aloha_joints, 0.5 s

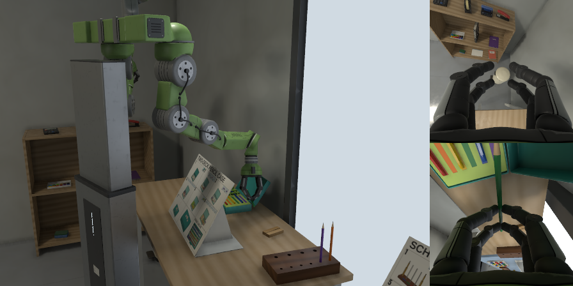R joints -2 -9 62 27 24 -113 77, 454 -243 853, -21 -23 -95, 80 -60 -3, 1, tips 18 -10 146, 18 7 147, -18 5 146, -18 -6 146. L joints 55 -1 72 83 128 136 -121, 380 621 1321, 42 61 -67, 90 -35 25, 25, tips 18 21 147, 18 -20 147, -18 -20 147, -18 20 147. Torso joints 833. Base. Camera -743 -1280 1489, 66 71 -24, 73 -68 0
[0.953, -0.016, 1.261, 1.456, 2.236, 2.378, -2.119, 0.20, 0.018, 0.021, 0.147, 0.018, -0.020, 0.147, -0.018, -0.020, 0.147, -0.018, 0.020, 0.147, -0.030, -0.154, 1.079, 0.474, 0.422, -1.979, 1.336, 0.01, 0.018, -0.010, 0.146, 0.018, 0.007, 0.147, -0.018, 0.005, 0.146, -0.018, -0.006, 0.146, 0.833, 0.000, 0.000, 0.000]

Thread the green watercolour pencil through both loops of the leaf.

[0.952, -0.017, 1.263, 1.456, 2.235, 2.379, -2.120, 0.20, 0.018, 0.021, 0.147, 0.018, -0.021, 0.147, -0.018, -0.021, 0.147, -0.018, 0.021, 0.147, -0.301, 0.021, 0.972, 0.326, 0.328, -2.082, 1.474, 0.00, 0.018, 0.001, 0.142, 0.018, -0.009, 0.139, -0.018, -0.008, 0.140, -0.018, 0.006, 0.140, 0.833, 0.000, 0.000, 0.000]
